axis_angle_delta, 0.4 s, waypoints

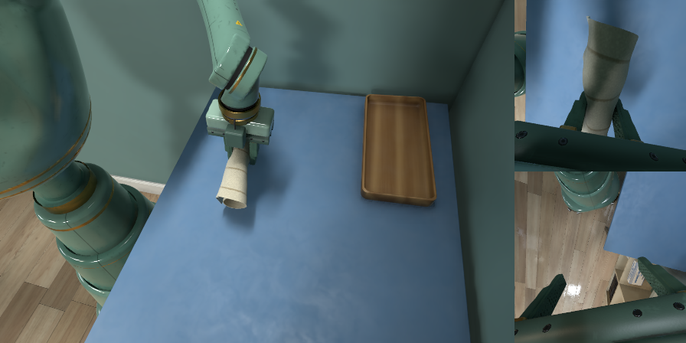R 348 12 262, 0 0 -100, 0 100 0, 110. L 93 400 101, -5 -10 -99, 44 89 -11, 34. Base. Camera 509 384 593, -60 6 -80, 23 97 -11

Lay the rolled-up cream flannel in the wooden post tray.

right position: 0.0 0.0 0.0
left position: -0.5 2.3 2.2; rotation: -0.28 0.11 0.95 17.1; gripper: 2.4
base: 0.0 0.0 0.0
